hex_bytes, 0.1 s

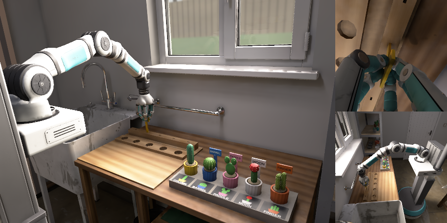R -156 481 1394, 0 100 0, 95 0 31, 8, tips 0 -18 146, 9 -4 151, 4 7 149, -7 7 150, -16 -7 146. Base. Camera 1383, -2 31 95, 100 7 0

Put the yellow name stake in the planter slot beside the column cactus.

8038017BD800800800FFF8008008008008008007F87F47FA800800800800800800800800800
